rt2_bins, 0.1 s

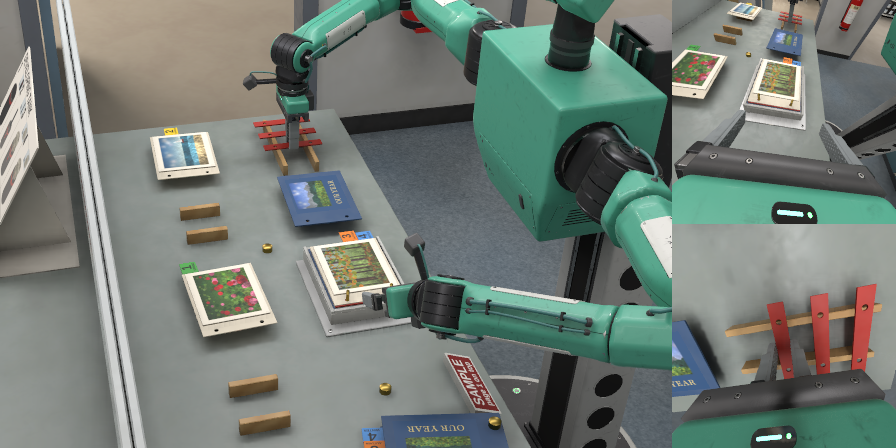R 430 -459 39, 0 2 -100, -1 -100 -2, 20. L 416 214 124, -1 -84 -54, -100 1 0, 110. Base. Camera 924 1451 1170, -25 -79 -57, -96 28 3

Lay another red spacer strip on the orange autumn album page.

0 128 128 130 128 128 128 255 128 128 128 128 128 128 0 128 128 128
